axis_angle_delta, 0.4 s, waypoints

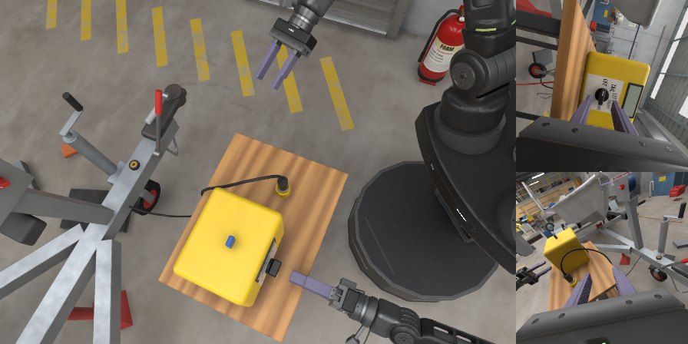R 493 -423 189, 76 44 -47, 43 -89 -14, 46. L 613 52 66, 71 -71 -1, 0 -1 100, 41. Camera 652 126 963, -5 -38 -92, -93 35 -9

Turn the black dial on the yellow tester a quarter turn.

right position: 0.0 0.0 0.0; rotation: 0.98 0.18 0.01 0.1
left position: 0.9 -0.9 -0.1; rotation: 0.91 -0.21 0.36 0.2; gripper: 3.7
